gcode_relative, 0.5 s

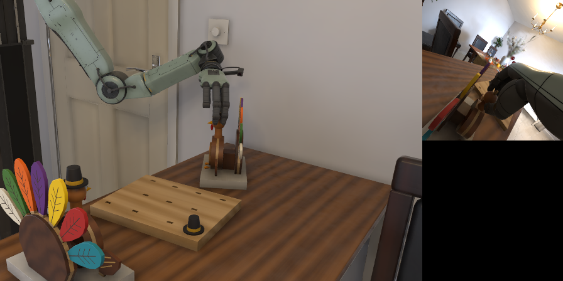R 685 -87 168, 11 -38 -92, 28 -87 40, 28, tips 19 31 148, 31 79 149, 8 78 149, -14 52 67. Camera 925 -1183 477, -22 92 -32, 97 24 4

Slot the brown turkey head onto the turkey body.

G91 G1 X0.6 Y0.4 Z2.9 A0.0 B0.0 C0.0 S31.6
M100 (thumb) -1.2 -19.1 4.5
M100 (index) 1.3 10.9 2.3
M100 (middle) 0.1 9.5 2.8
